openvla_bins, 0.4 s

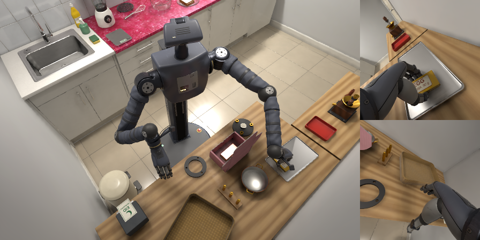R -73 232 1104, 5 56 82, 40 74 -53, 96, tips 15 -12 123, 21 106 124, 4 106 125, -13 107 122, -28 104 102. L 594 247 1249, 10 64 76, -87 43 -24, 45, tips 16 -17 124, 21 -76 125, 4 -77 125, -13 -76 122, -28 -74 109. Base. Camera 1220, -5 -57 -82

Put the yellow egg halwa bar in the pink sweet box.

128 128 128 128 128 128 255 128 128 128 128 128 128 128 128 128 128 128 128 128 128 128 121 97 86 129 130 133 78 128 128 128 128 128 128 128 128 128 128 128 128 128 128 128 128 128 128
